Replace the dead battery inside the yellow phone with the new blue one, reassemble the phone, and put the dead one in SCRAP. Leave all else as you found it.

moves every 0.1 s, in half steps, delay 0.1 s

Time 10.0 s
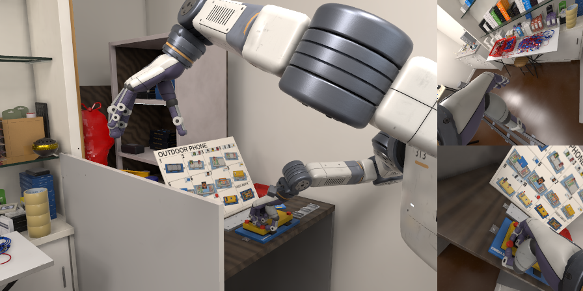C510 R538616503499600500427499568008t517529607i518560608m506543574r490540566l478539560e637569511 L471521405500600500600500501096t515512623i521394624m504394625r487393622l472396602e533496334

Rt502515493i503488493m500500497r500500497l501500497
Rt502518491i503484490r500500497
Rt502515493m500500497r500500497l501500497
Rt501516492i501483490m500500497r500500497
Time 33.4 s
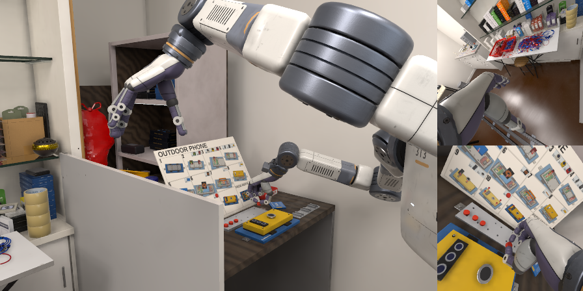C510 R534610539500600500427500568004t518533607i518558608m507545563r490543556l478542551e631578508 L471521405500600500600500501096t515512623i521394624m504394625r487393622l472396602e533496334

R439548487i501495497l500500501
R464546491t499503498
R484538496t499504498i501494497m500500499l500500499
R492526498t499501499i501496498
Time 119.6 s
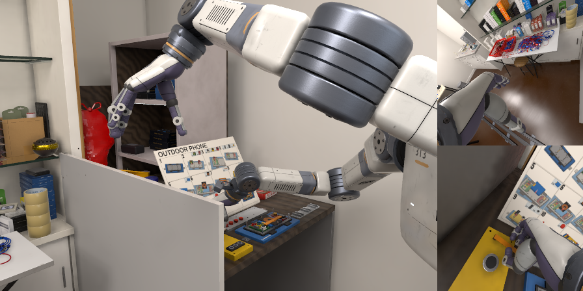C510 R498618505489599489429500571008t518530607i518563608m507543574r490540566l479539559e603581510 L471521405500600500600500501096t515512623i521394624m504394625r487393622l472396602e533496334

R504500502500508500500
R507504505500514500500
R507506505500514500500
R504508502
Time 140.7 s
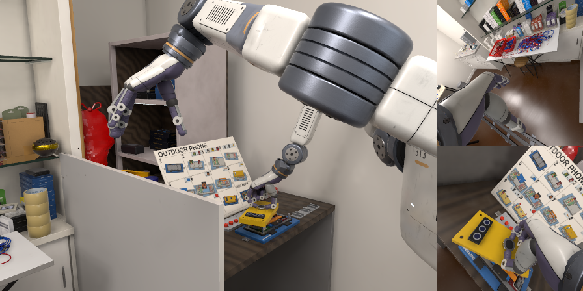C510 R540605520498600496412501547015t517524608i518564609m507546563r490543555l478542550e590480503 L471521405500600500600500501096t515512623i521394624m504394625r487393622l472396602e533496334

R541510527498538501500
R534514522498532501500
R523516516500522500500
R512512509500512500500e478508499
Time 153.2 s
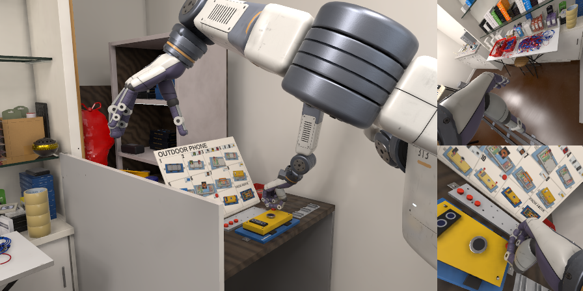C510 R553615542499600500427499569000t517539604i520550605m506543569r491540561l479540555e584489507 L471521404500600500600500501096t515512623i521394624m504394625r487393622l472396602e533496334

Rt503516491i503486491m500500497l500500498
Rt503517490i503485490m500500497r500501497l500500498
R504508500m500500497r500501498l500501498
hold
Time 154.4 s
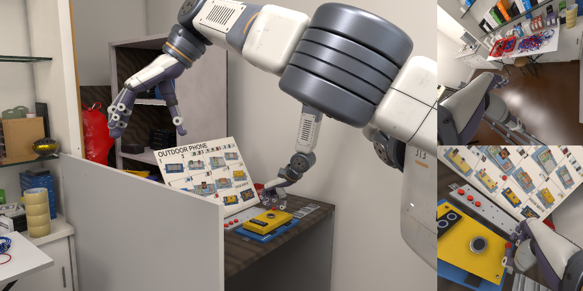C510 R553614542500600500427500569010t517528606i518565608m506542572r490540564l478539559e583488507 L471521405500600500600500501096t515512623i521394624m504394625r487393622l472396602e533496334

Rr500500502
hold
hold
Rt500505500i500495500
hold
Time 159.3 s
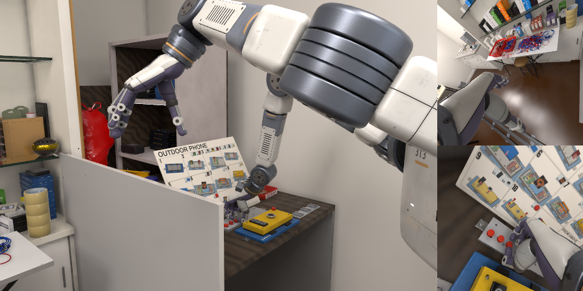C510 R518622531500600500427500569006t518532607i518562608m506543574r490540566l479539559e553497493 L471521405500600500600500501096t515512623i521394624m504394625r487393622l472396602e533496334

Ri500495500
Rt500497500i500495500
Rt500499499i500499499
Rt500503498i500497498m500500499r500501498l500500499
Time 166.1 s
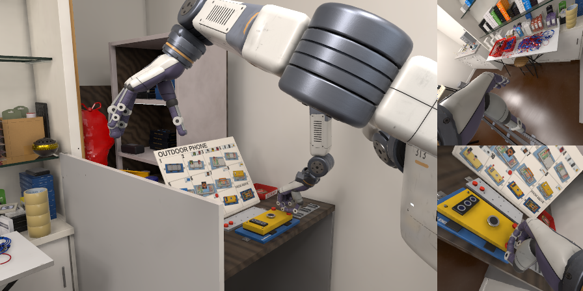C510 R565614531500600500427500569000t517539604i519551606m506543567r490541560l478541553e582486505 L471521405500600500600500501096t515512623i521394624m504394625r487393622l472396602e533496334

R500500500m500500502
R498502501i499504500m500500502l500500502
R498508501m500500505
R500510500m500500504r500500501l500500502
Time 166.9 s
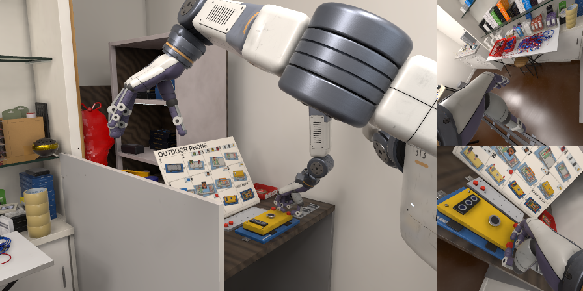C510 R565615531500600500427500569011t517529606i517566608m506543574r490540566l479539559e582487505 L471521405500600500600500501096t515512623i521394624m504394625r487393622l472396602e533496334

Rt500505500i500495500
hold
hold
Rt500498500i501495500
Ri501495500
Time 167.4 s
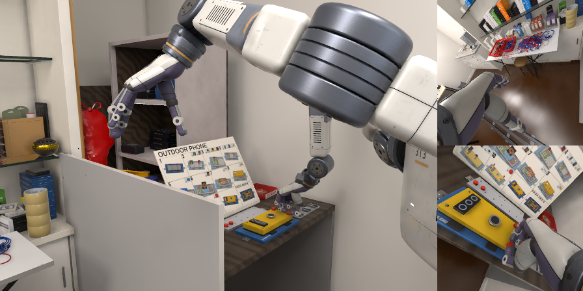C510 R565615531500600500427500569005t517532607i518561608m506543574r490540566l479539559e582487505 L471521405500600500600500501096t515512623i521394624m504394625r487393622l472396602e533496334

Ri501495500
Rt500501499i500499499
Rt500504498i500498498m500500498r500501498l500500499
R502500499m500500497r500500497l500500497
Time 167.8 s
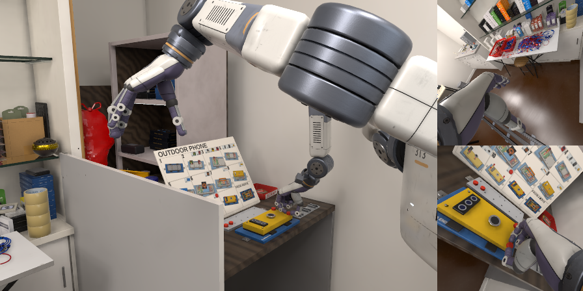C510 R564615531500600500427500569005t517530606i519558608m506543574r490540566l479539559e582487505 L471521405500600500600500501096t515512623i521394624m504394625r487393622l472396602e533496334

R502496499i500497499
R500492500i501496498m500500497r500500497
R501492502t500502499i501495498m500500497r500500497l501501498
Rm500500497r500500497l501501498
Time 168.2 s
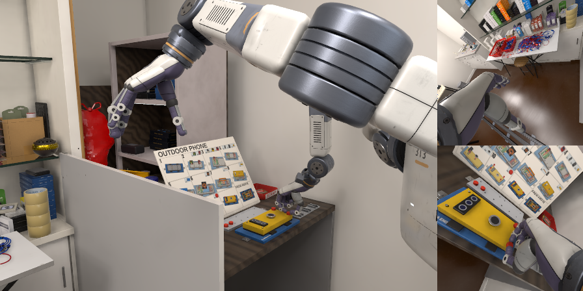C510 R565615531500600500427500569003t518533606i518558608m506543571r490540563l479539556e582486505 L471521405500600500600500501096t515512623i521394624m504394625r487393622l472396602e533496334

Rt500504498i501494497m500500497r500500497l501501498
R500496500m500500497r500500497l500500498
Rt500505497i501493496m500500497l500500498
Rt500506497i501492496m500500497r500501498l500500498
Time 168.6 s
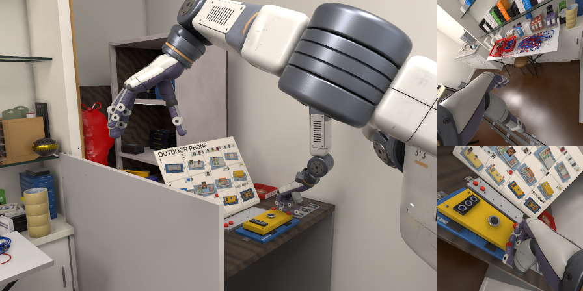C510 R565614531500600500427500569003t518533607i519558608m506543567r491540559l479540554e582486505 L471521405500600500600500501096t515512623i521394624m504394625r487393622l472396602e533496334

Rt500507496i501491495l500501498
R500498500t500504498i501496497l500500499
R500500500t500500499i500500499m500500502r500499501l500500501
Rt500498500i500502500m500500502r500499501
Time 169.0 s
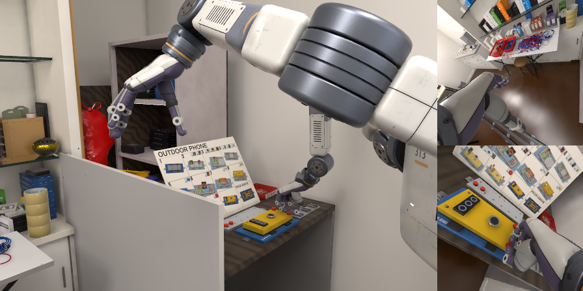C510 R565614531500600500427500569003t518533607i518558609m506543565r491541558l479540552e582486505 L471521405500600500600500501096t515512623i521394624m504394625r487393622l472396602e533496334

R500496500t500495500i500505500
R495486499t500492501i499510500m500500502r500500502l500500502
R482472497t500495500i499507499m500500505l500500503
R456466496t500499499m500500506r499501504l500500503
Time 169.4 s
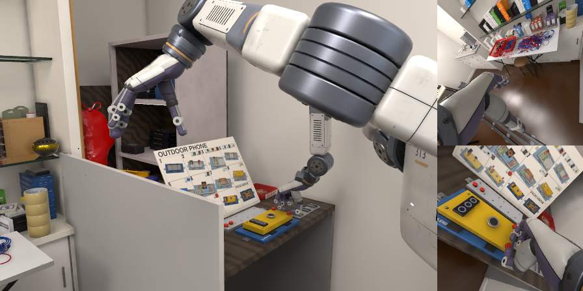C510 R563612531500600500427500569014t518526607i518566608m506543568r491540560l478540554e582484503 L471521405500600500600500501096t515512623i521394624m504394625r487393622l472396602e533496334

R424468493t500501499m500500505r499501504l500500503
R398478492m500500503r500500504
R387490492m500500502r500500502l500500502
R384500491r500500502
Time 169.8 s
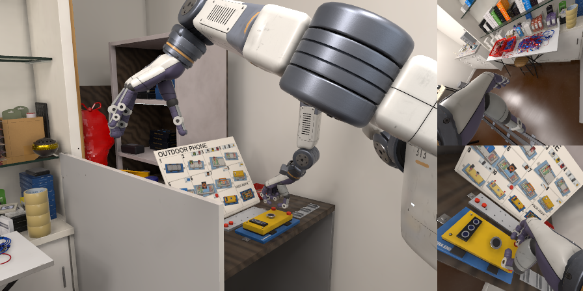C510 R547607530500600500427500569013t518527606i517567608m506543573r490540564l478540558e574481496 L471521405500600500600500501096t515512623i521394624m504394625r487393622l472396602e533496334

R386508490
R388518491l500499501
R391528491r500500501
R404540493l501499501
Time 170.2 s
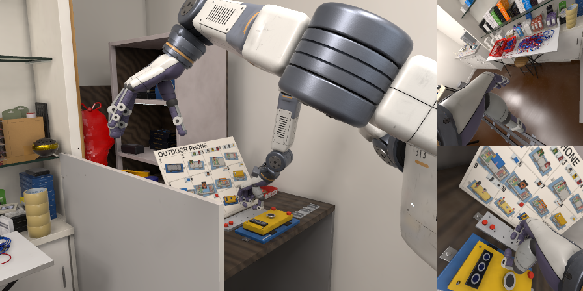C510 R525610528500600500427500569013t518527606i517567608m506543574r490540566l478539559e560486490 L471521405500600500600500501096t515512623i521394624m504394625r487393622l472396602e533496334

R424550496498498501500
R451550499
R474542499
R491528501
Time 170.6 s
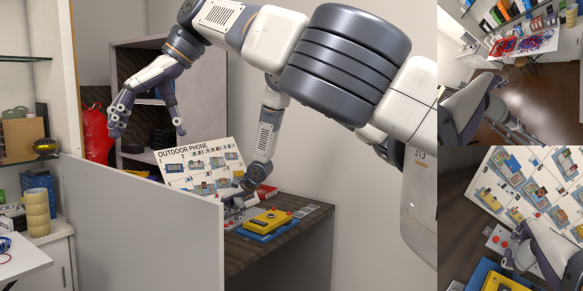C510 R514619527500600499427501568013t518527606i517567608m506543574r490540566l479539559e550495488 L471521405500600500600500501096t515512623i521394624m504394625r487393622l472396602e533496334

R497516499
hold
hold
hold
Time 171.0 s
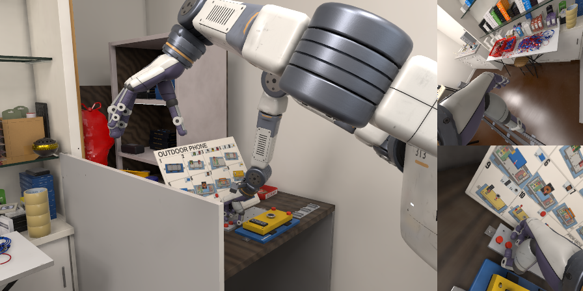C510 R514621527500600499427500568013t518527606i517567608m506543574r490540566l479539559e549497488 L471521405500600500600500501096t515512623i521394624m504394625r487393622l472396602e533496334

hold
hold
R500502500
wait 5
Rt500505500i501495500
hold
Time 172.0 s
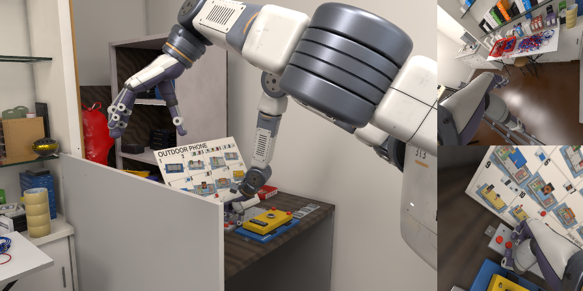C510 R514622527500600499427500568013t518527606i517567608m506543574r490540566l479539559e549498488 L471521405500600500600500501096t515512623i521394624m504394625r487393622l472396602e533496334

hold
Ri500495500
Rt500501500i500495500
Rt500497500i500495500
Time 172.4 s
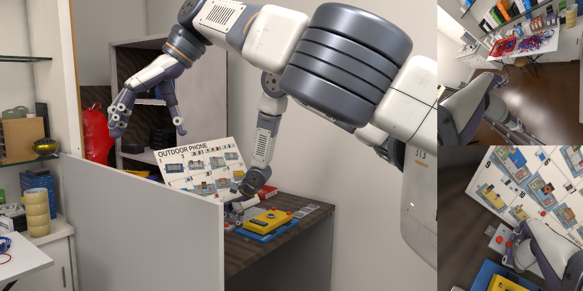C510 R514622527500600499427500568005t518532606i518561608m506543574r490540566l479539559e549498488 L471521405500600500600500501096t515512623i521394624m504394625r487393622l472396602e533496334

Rt500496500
R502500499t500502499i500498499r500500499
Rt501506499i501497498m500500498r500500497l500500498
Rm500500497
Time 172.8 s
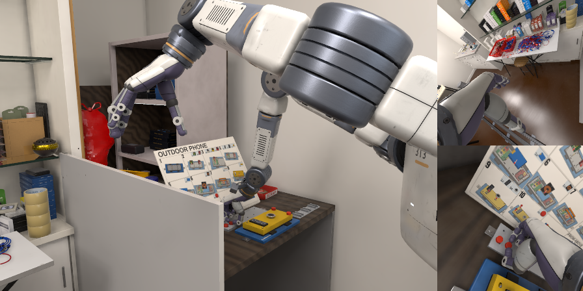C510 R514622527500600499427500568005t517530606i518558608m506543574r490540566l479539559e549497488 L471521405500600500600500501096t515512623i521394624m504394625r487393622l472396602e533496334

R500494500t500504499m500500497r500500497l500500497
R500486500i500496499m500500497r500500497
R503470498l500501498
R504472495t500503498m500501498r500501498
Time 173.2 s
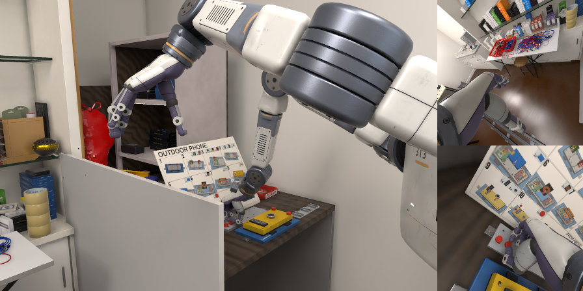C510 R514620527500600499427500568003t518533607i518558608m506543570r490540562l479539556e550495488 L471521405500600500600500501096t515512623i521394624m504394625r487393622l472396602e533496334

R504482495t500504498i501495498
R502496499
Rt500505498i501494497m500500498r500501499l500500499
Rt500506497i501493496r500501498l500501498
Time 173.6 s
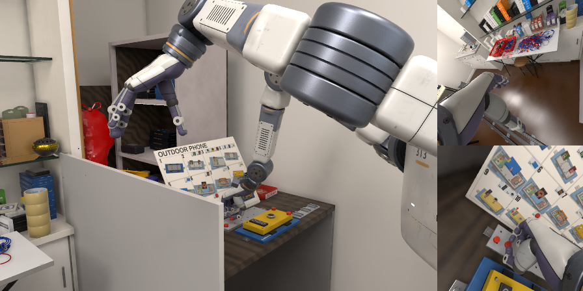C510 R515617526500600499427500568003t517533607i518558608m506544568r490541561l478540555e551493487 L471521405500600500600500501096t515512623i521394624m504394625r487393622l472396602e533496334

hold
R500498500t501508496i502491495m500500498r500501498l500501498
R500492500e501492502 L500492500e500494500
R500480500m500500497r499501498l500500498e501480502 L500480500e500480500
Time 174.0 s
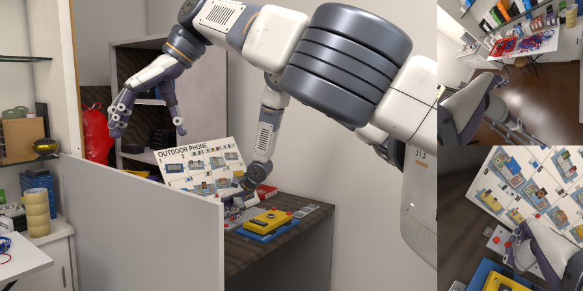C510 R515617526500600499427500568003t517533607i518558608m506544566r490542558l478541553e551493487 L471521405500600500600500501096t515512623i521394624m504394625r487393622l472396602e533496334

R500466500e501466502 L500466500e500464500
R500452500e502454499 L502452499e501454502
R500440500e505442497 L502440499e503448505
R500444500t501509495m500501499r500500499l501501499e503446498 L500442500e502450503
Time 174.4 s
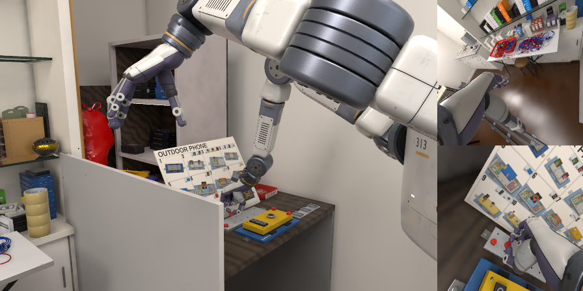C510 R514610527500600499427500568003t517533607i519557608m506544564r489543557l478541551e551485487 L471514405500600500600500501096t515512623i521394624m504394625r487393622l472396602e533488334

R500450500e502450499 L500448500e501450502
R500456500e500454500 L498454501e500452500
R500454500e500454500 L498456501e500454500
R500454500e500454500 L500454500e500454500
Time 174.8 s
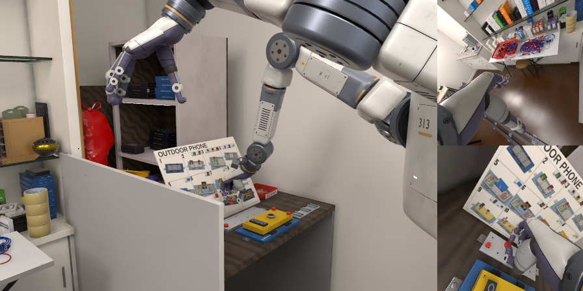C510 R514600527500600499427500568003t517533607i519558608m506545563r490543556l478542551e552475487 L471504405500600500600500501096t515512623i521394624m504394625r487393622l472396602e534479334

R502454499e500454500 L502454499e499454498
R500454500e500454500 L502454499e499454498
R500454500e500452500 L499454498e500452500
R500454500e500454500 L497454499e500454500
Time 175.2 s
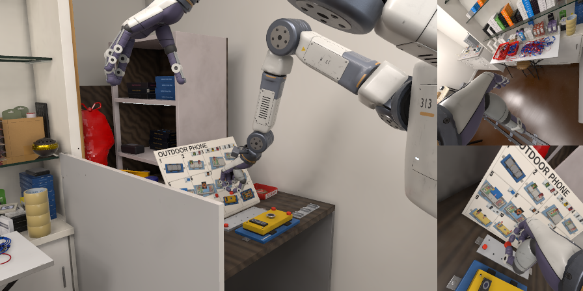C510 R515591527500600499427500568003t517533607i519558608m506545563r490543556l478542551e552466487 L472495405500600500600500501096t515512623i521394624m504394625r487393622l472396602e534470334

R500456500e500456500 L498456501e500454500
R500460500e497460502 L500460500e499458498
R500472500e493470504 L500472500e497464495
R500486500e495484503 L500486500
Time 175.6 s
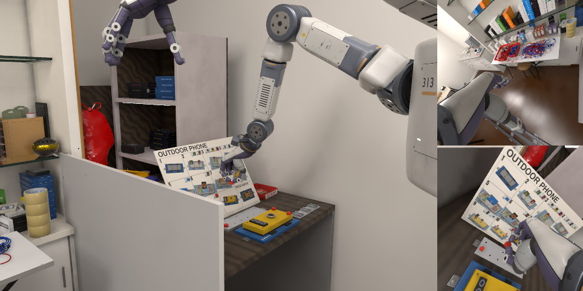C510 R515583527500600499427500568003t517533607i519558608m506545563r490543556l478542551e551459487 L471487405500600500600500501096t515512623i521394624m504394625r487393622l472396602e533462334

Re498494501
hold
hold
hold
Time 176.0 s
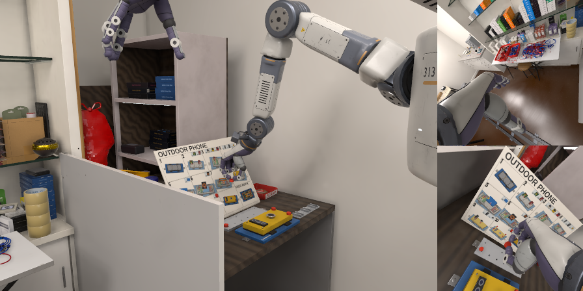C510 R515582527500600499427500568003t517533607i519558608m506545563r490543556l478542551e551458487 L471486405500600500600500501096t515512623i521394624m504394625r487393622l472396602e533461334

hold
R514500492500486500500
R526500485500472500500
R539502480500462500500
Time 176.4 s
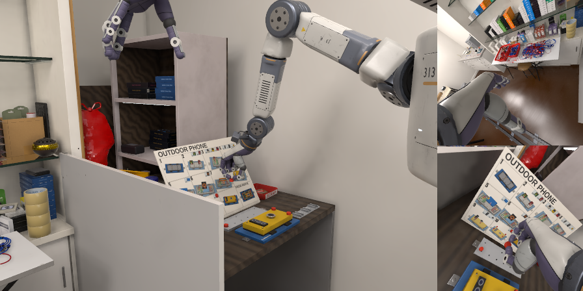C510 R516582526500600499423500564003t517533607i519558608m506545563r490543556l478542551e554457490 L471486405500600500600500501096t515512623i521394624m504394625r487393622l472396602e533461334

R541502479500460500500
R543502478500458500500
R538502478501458502500
R536502479501460502500
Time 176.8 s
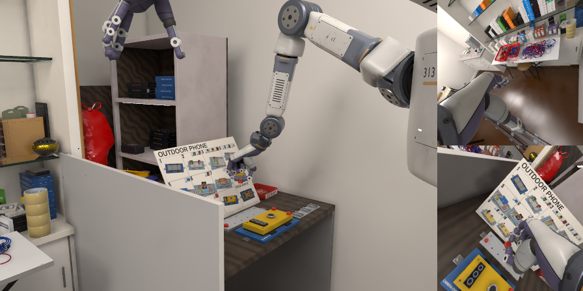C510 R523582522500600500409500542003t517533607i519558608m506545563r490543556l478542551e566456499 L472486405500600500600500501096t515512623i521394624m504394625r487393622l472396602e533461334

R535504480500464500500
R524502486499476498500
hold
R502500499498498501500
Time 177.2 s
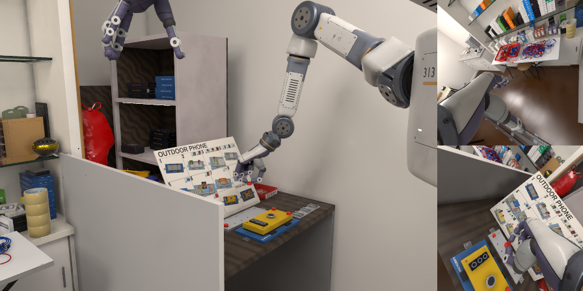C510 R529583519500600500403500523003t517533607i519558608m506545563r490543556l478542551e573457504 L471486405500600500600500501096t515512623i521394624m504394625r487393622l472396602e533461334

hold
hold
R498498501500500500500
R501498502
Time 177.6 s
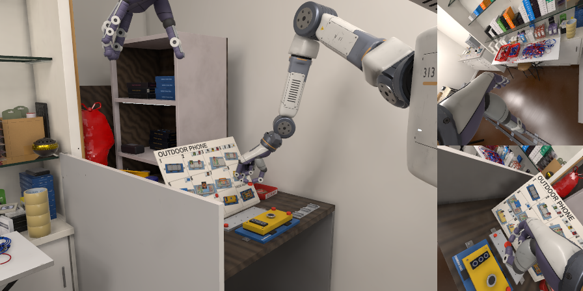C510 R529583518499600499403500522003t517533607i519558608m506545563r490543556l478542551e574457505 L471486405500600500600500501096t515512623i521394624m504394625r487393622l472396602e533461334

R502500503 B501501500
R505500504 B502502500
R506500506 L499500498 B503503500
R507500508 B504504500
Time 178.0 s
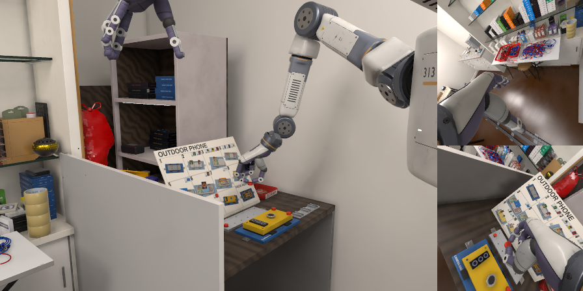C510 R529583519499600499403500522003t517533607i519558608m506545563r490543556l478542551e574457505 L471486404500600500600500501096t515512623i521394624m504394625r487393622l472396602e533461333

R511500512e504500502 B505506500
R512500514e507500505 B506507500
R515498514 B507507500
R514500517t502509495i501492496 B508507500
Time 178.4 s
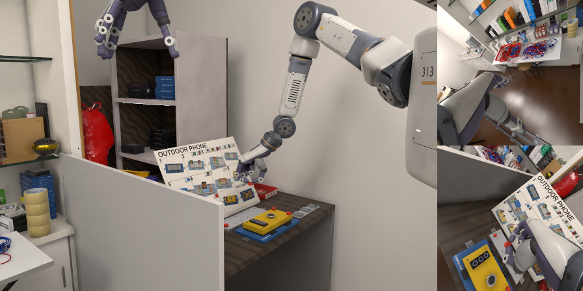C510 R529582518499600500403499522003t517533607i519558608m506545563r490543556l478542551e574457503 L468486401500600500600500501096t515512623i521394624m504394625r487393622l472396602e530461330

R519502521 B509509500
R520502523 B509510500
R523498524 B510511500
R523498524 B510511500
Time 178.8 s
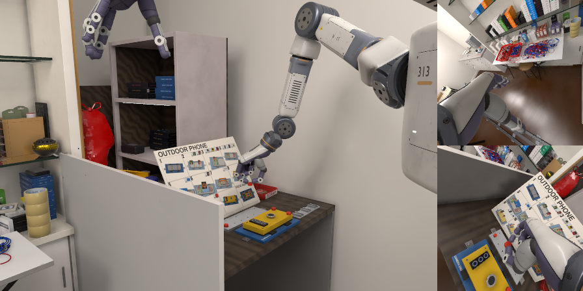C510 R529583519499600499403500522003t518533607i518558609m506545563r490543556l478542551e575458502 L465486398500600500600500501096t515512623i521394624m504394625r487393622l472396602e526461326

R524500525 B511511500
R525500527 B512511500
R525500527 B512512500
R525500527 B511513500
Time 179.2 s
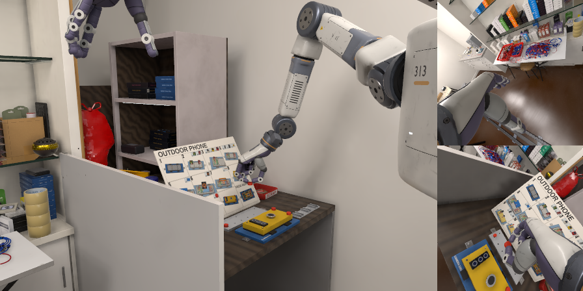C510 R529583519500600499403500522003t518533607i518558609m506545563r490543556l478542551e575458499 L460486393500600500600500501096t515512623i521394624m504394625r487393622l472396602e522461321

R527500526 B512513500
R529498527 B512512500
R527500531 B512513500
R524502530 B512513500
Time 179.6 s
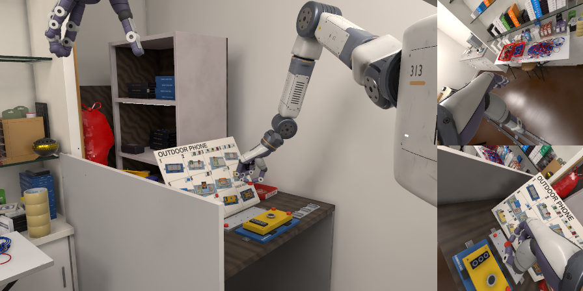C510 R529582518499600500403500522003t518533607i518558609m506545563r490543556l478542551e573459494 L455486387500600500600500501096t515512623i521394624m504394625r487393622l472396602e517461316

R525502527 B512512500
R525500527 B512512500
R524498525 B511511500
R524498525 B510511500
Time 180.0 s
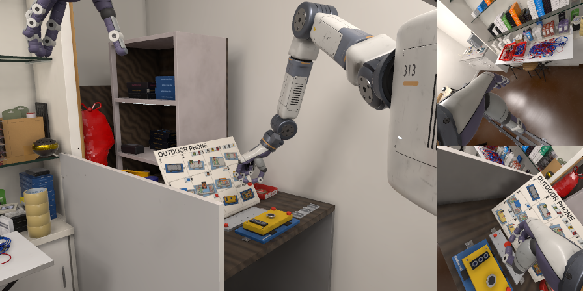C510 R529583519499600499403500522003t518533607i518558609m506545563r490543556l478542551e569460490 L450486382500600500600500501096t515512623i521394624m504394625r487393622l472396602e512461311

R522500522 B509510500
R523502524 B510510500
R519500521 B509509500
R517502518 B508508500
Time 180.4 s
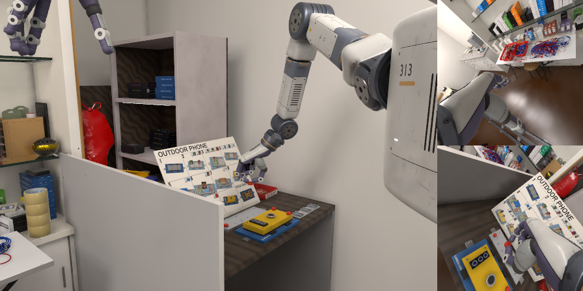C510 R529583519499600499403500522003t518533607i518558609m506545563r490543556l478542551e565460486 L446486378500600500600500501096t515512623i521394624m504394625r487393622l472396602e508461307

R516500516e493504500 B507507500
R515500514 B506507500
R512500514 B505506500
R509500511 B505504500
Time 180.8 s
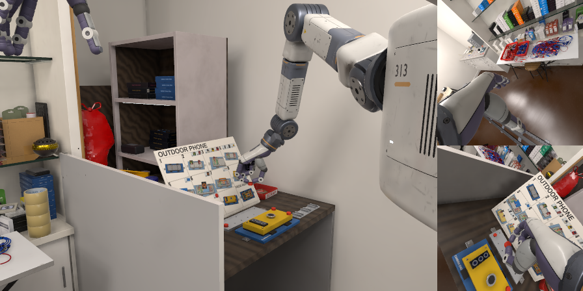C510 R529583519499600499403500522003t518533607i518558609m506545563r490543556l478542551e562461484 L444486375500600500600500501096t515512623i521394624m504394625r487393622l472396602e505461304

R508500509 B504503500
hold
R504500502 B500501500
R503500501
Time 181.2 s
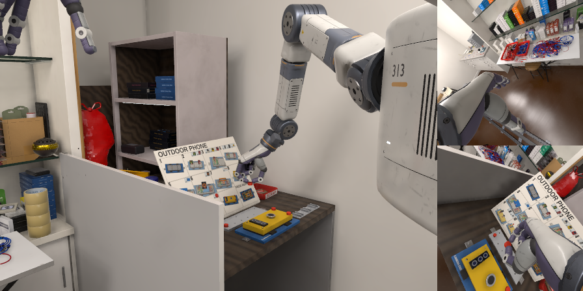C510 R529583519500600499403500522003t518533607i518558609m506545563r490543556l478542551e561462483 L442486374500600500600500501096t515512623i521394624m504394625r487393622l472396602e505461303

hold
hold
hold
hold
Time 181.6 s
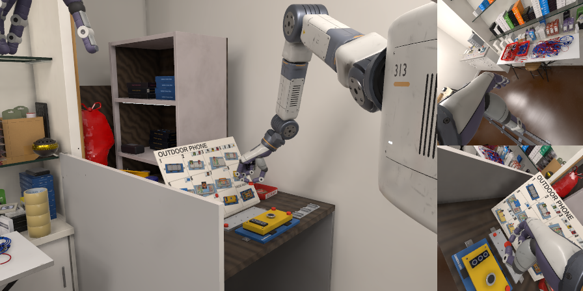C510 R529583519500600500403500522003t518533607i518558609m506545563r490543556l478542551e561462483 L443486374500600500600500501096t515512623i521394624m504394625r487393622l472396602e505461303

hold
hold
hold
R500510500e500510500 L500510500e500510500
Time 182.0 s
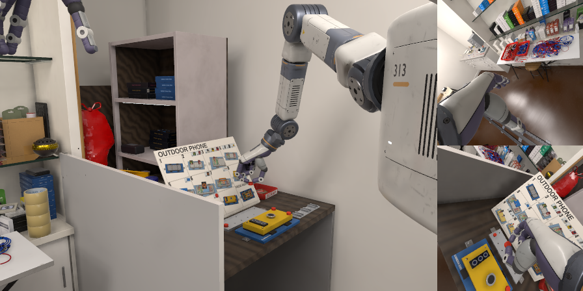C510 R530583519499600500403500522003t518533607i518558609m506545563r490543556l478542551e561462483 L443486374500600500600500501096t515512623i521394624m504394625r487393622l472396602e505461303

R500528500e500526500 L498528501e500526500
R500546500e501544502 L498546501e499544498
R498556501e503554505 L500558500e498552497
R498558501e503556505 L500558500e498552497
